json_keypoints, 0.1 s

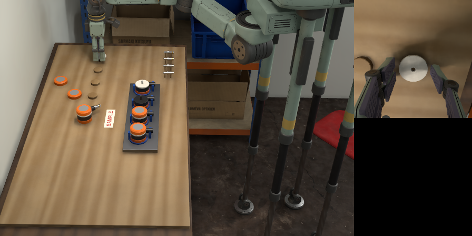R 740 -295 841, 0 0 -100, -15 -99 0, 58. Base. Camera 808 1553 1932, -16 -78 -61, -98 19 2
{"arm": {"points": [740.7, -295.1, 961.2, 745.9, -256.2, 841.2, 734.4, -333.8, 841.2]}, "base": [0.0, 0.0, 0.000]}

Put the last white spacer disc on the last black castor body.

{"arm": {"points": [739.6, -295.2, 959.4, 745.0, -256.3, 839.4, 733.6, -333.9, 839.4]}, "base": [0.0, 0.1, 0.000]}
